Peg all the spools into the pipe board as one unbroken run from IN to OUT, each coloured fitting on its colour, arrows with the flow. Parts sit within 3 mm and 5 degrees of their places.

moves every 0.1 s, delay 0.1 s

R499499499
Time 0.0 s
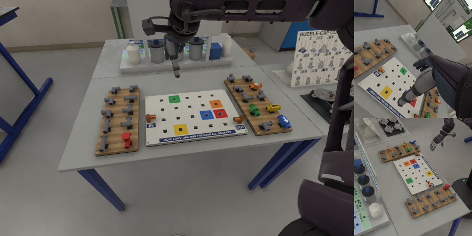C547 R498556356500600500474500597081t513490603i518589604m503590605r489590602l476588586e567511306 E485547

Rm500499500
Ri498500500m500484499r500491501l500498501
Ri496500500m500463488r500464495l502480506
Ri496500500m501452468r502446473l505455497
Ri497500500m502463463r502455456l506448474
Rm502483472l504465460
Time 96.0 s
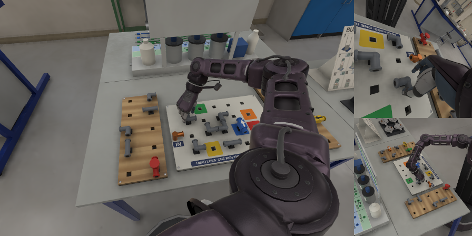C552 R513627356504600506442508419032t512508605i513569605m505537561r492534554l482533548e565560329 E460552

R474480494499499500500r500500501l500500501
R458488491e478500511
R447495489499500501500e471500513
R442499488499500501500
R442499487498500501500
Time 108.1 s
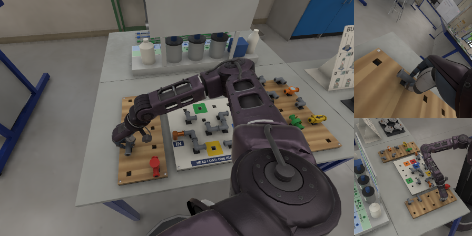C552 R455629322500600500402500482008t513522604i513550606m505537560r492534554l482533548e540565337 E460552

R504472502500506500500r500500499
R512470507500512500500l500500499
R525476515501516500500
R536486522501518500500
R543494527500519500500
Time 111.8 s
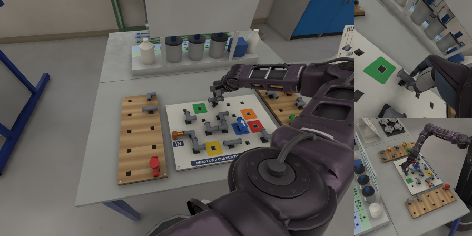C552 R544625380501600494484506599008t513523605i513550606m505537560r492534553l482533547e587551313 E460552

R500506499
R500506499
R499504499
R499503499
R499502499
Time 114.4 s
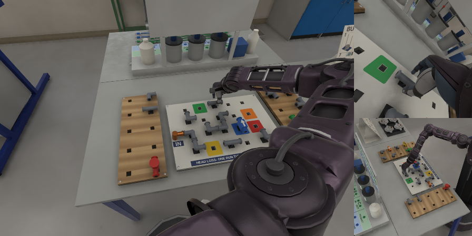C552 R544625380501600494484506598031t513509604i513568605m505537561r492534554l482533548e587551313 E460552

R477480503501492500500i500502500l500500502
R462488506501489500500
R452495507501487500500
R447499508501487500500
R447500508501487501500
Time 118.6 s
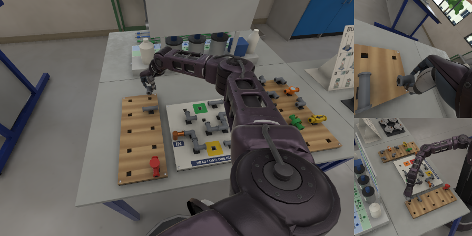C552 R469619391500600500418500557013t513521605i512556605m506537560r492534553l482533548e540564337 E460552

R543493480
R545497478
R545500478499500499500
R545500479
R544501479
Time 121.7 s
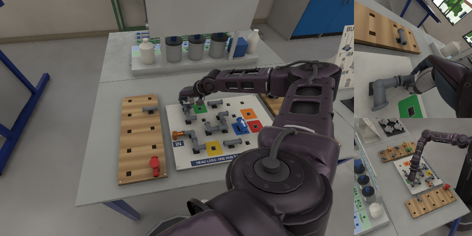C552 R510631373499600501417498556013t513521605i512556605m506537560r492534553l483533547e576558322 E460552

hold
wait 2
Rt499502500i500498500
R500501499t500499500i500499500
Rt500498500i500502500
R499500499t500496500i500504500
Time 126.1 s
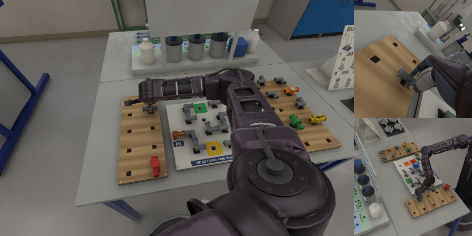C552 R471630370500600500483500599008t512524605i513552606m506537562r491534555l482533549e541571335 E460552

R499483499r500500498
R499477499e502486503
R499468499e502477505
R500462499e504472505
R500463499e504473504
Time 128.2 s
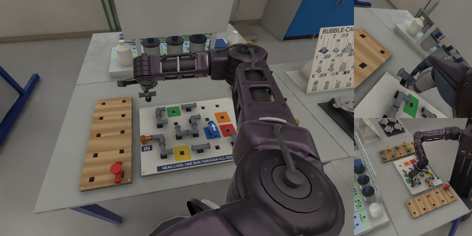C552 R471610370500600500483500599007t512524605i513552606m506537560r491534552l482533548e543556337 E460552

B466442500
B467444500
B468447500
B471450500
B475456500
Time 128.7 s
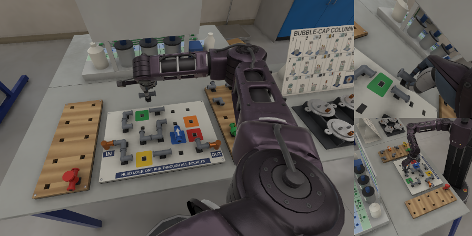C552 R471609370500600500483500599007t512524604i513551606m506537560r491534552l482533547e542556338 E460552

B479464500
B483472500
B488481500
B494490500
hold
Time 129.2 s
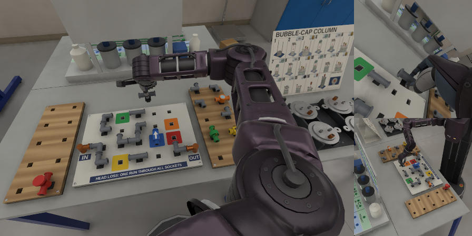C552 R470609370500600500483500599007t512524604i513551606m506537560r491534552l482533547e540556337 E460552

hold
Rt502503500
hold
hold
hold
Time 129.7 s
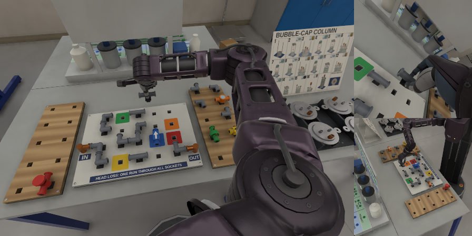C552 R471609370500600500483500599008t513524605i513551606m506537560r491534552l482533547e542556338 E460552

Rt499504499
hold
hold
E502500
E519501
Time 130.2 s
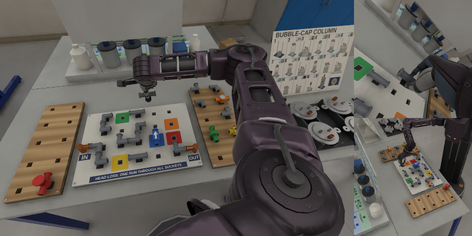C552 R471610370500600500483500599007t512524605i513551606m506537560r491534552l482533547e542556338 E460552

E545502
E570503
E579504
E564503
hold
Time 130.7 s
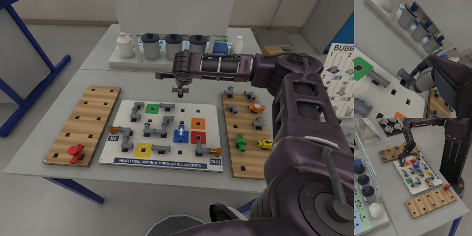C552 R510609374500600500511500599007t512524605i513551606m506537560r491534552l482533547e570556322 E476552

hold
hold
hold
hold
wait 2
R501506497e502498499
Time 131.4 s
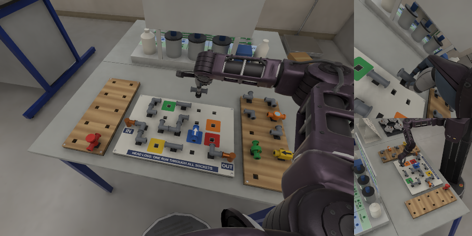C553 R523609372500600500520500598007t512524605i513551606m506537560r491534552l482533547e578556316 E482553

R503514494501499500500e503500498
R505526490502499500500e507505495
R506533488
R504528491501499500500
R501518496501499499500
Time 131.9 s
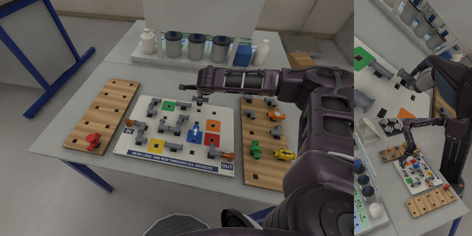C553 R525621369500600501519499598007t512524605i513551606m506537560r491534552l482533547e579558315 E482553

R500508499
R499502499501500500500
hold
hold
hold
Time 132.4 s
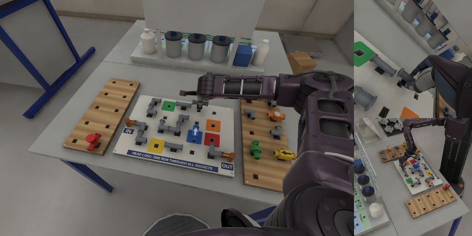C553 R526624369500600503518497598007t512524605i513551606m506537560r491534552l482533547e580561314 E482553

R500500499500501500500
R500500500499503500500
R500501500499504500500
R499503500
R499505499
R499506499t501503499
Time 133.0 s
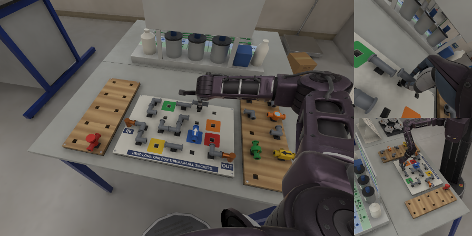C553 R526625369500600502522498598007t512524605i513551606m506537560r491534552l482533547e579561315 E482553

R499505499
R499505499
R499504499
R499503499
R499503499
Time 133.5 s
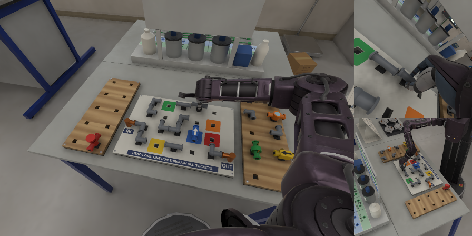C553 R526628369500600502522498598008t513524605i513551606m506537560r491534552l482533547e578563315 E482553

hold
R500503499
R500504500
R499505499
hold
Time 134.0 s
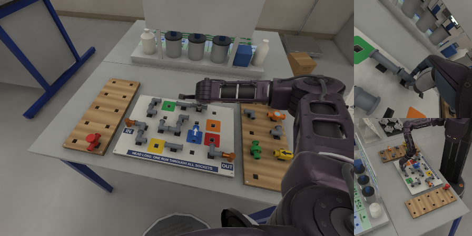C553 R526630369500600502522498598008t513524605i513551606m506537560r491534552l482533547e578564315 E482553

hold
hold
R500500499t500502500i500498500
R500501499t501500500i500499500
Rt500498500i500502500
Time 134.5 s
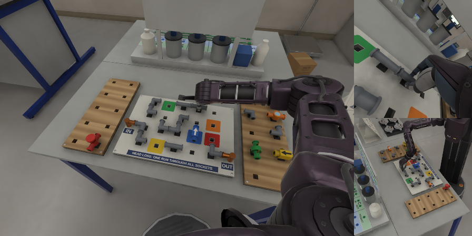C553 R526631369500600502522498598008t513524605i513552606m506537560r491534552l482533547e577564315 E482553

R499499499t500495500i500504500
R499495499t500489500i500513499m500500501r500500501l500500501
R499490499t500485500i500518499r500500502
R500483499t500489500i500514499m500500502
R501478500500499500500r500500502l501500501e506487499
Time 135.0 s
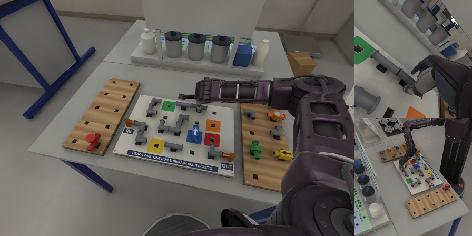C553 R526629369500600502522498598027t513512605i513566606m506537560r491534553l481533548e578564315 E482553

R511476503500495500500l501500501
R524479505500490500500l501500501
R540487508500485500500m500500501r500499501l500500501
R550494511500483500500
R555498513500482500500t500501500
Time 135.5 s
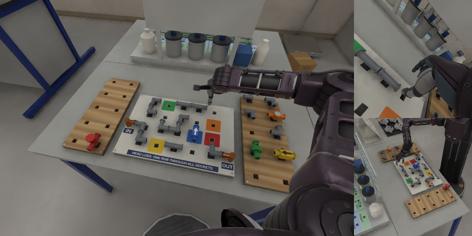C553 R540619373500600501503499600032t513508605i513570605m506537562r491534555l482533550e590556307 E482553

R555500513499482500500
R555500512499482499500
R555500513500482499500
R556499513500482499500
R554500513500482500500
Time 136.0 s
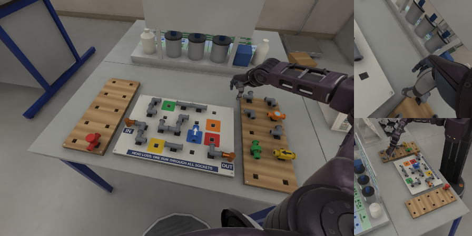C553 R566619379500600500475500597032t513509605i513570605m506537562r491533555l482533550e598555299 E482553

R548504511500481500500
R537508509501482500500
R522512505501484499500
R509512502501488499500
R502508500500493500500e491506507
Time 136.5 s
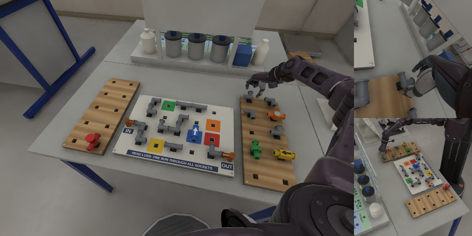C553 R585624384500600500447500585032t513509605i513570605m506537562r491533555l482533550e594560302 E482553

R500502499500497500500e496501503
R499499499e498499502
hold
hold
hold
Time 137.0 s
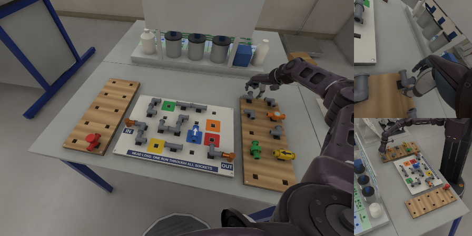C553 R585625384500600500444500583032t513509605i513570605m506537562r491533555l482533550e593561303 E482553

R499506499t500504500i500495500
R499513499
R499514499t500504500i500495500
R500510499t500504500i500495500
R499505499t500504500i500495500
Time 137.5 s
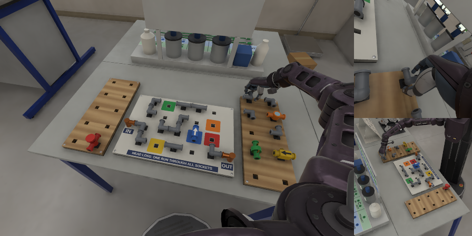C553 R586630384500600500444500583025t513513605i513564605m506537562r491533555l482533550e591564304 E482553

Rt500504500i500495500
Rt500504500i500496500
Rt500505500i500496500
Rt500505500i500496500
Rt500505500i500496500
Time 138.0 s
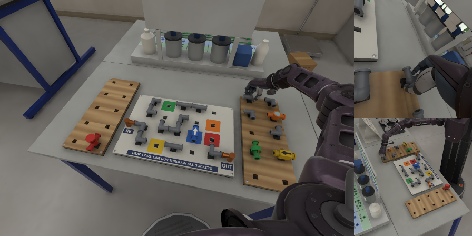C553 R585631384500600500444500583015t513520605i513558605m506537562r491533555l482533550e591564304 E482553

Rt499505500i500496500
Rt499502500i500499500
Rt500503499i500497499m500500499r500500499l501500499
R499498499m500500498r500501498
R499495499t500505499i500495499m500500497l500500498
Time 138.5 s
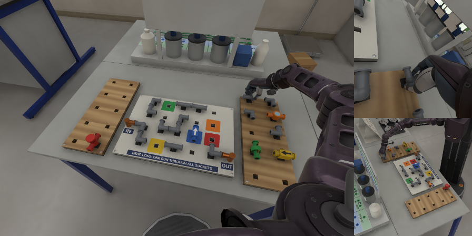C553 R585630384500600500444500583013t513521605i513556605m506537562r492534555l482533549e591564304 E482553

R499491499r500501498
R499484499
R498477498500498500500
R495471497500494500500
R487470496500488500500
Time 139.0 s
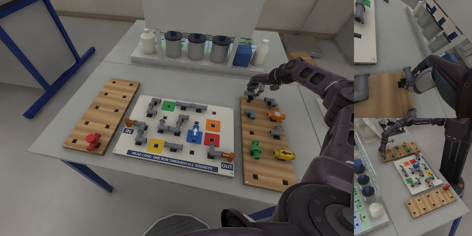C553 R585623384500600500443500582013t513521605i512556605m506537559r492535553l482533548e593561303 E482553

R472476493500484500500
R459485489500482500500
R451493487500481500500e500494500
R449497486500481500500
R449499486499480500500
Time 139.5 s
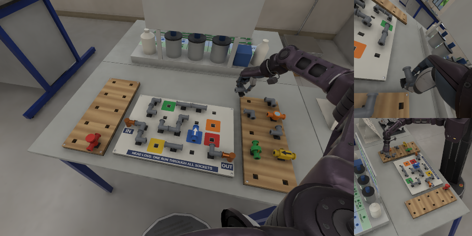C553 R568615380500600500422500562013t513521605i512556605m506537559r492535553l482533548e594556302 E482553

R449500486499480500500
R449500486500481500500
R449499486500481500500
R450499486500481500500e484500515
R449500486500480500500
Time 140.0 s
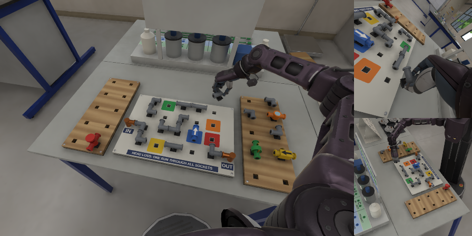C553 R540615372501600500404501529013t513521605i512556605m506537559r492535553l482533548e588557308 E482553

R449499487500480500500
R450500486500481500500
R450499486500481501500
R450499486499481501500e470502519
R450500487500481500500
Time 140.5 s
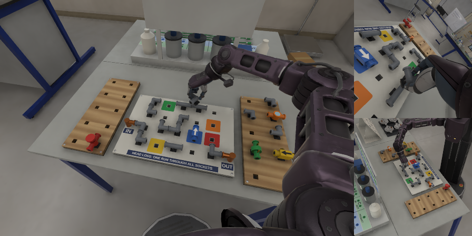C553 R515615365501600500400501494013t513521605i512556605m506537559r492535553l482533548e575559317 E482553

R450500486500481500500
R449501486500480500500
R452503487500481500500
R461511489500481500500
R472519492500481500500
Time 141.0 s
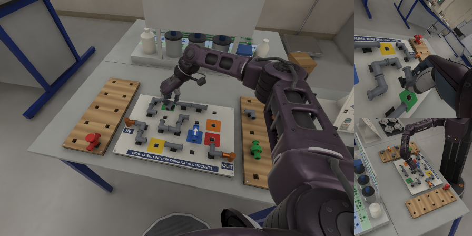C553 R491617359501600500408501461013t513521605i512556605m506537559r492535553l482533548e556562324 E482553

R485519495501484500500
R494514497501488500500
R499508498501493500500
hold
hold
